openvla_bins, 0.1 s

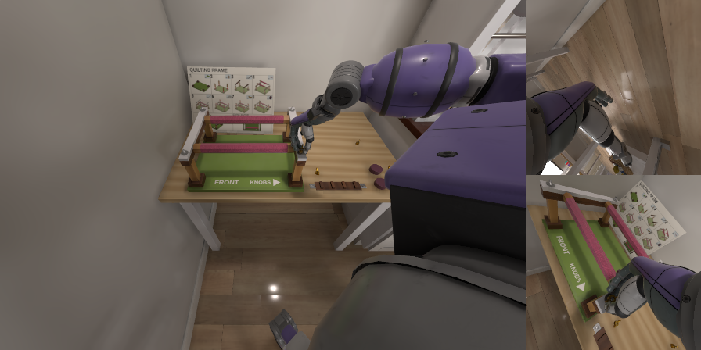R 121 -86 554, 10 75 65, -53 -51 68, 18, tips 15 30 124, 24 63 125, 6 64 126, -10 41 66. L -11 886 354, 92 31 25, 33 -94 -4, 96, tips 15 12 123, 21 -106 124, 4 -106 125, -13 -107 122. Base. Head -40 50. Camera 1325, 0 -65 -76

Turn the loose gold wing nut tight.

129 127 129 128 156 162 42 128 128 128 128 128 128 128 127 128 128 128 128 128 128 128 128 128 128 255 128 128 128 128 128 128 128 128 128 128 128 128 128 128 128 128 128
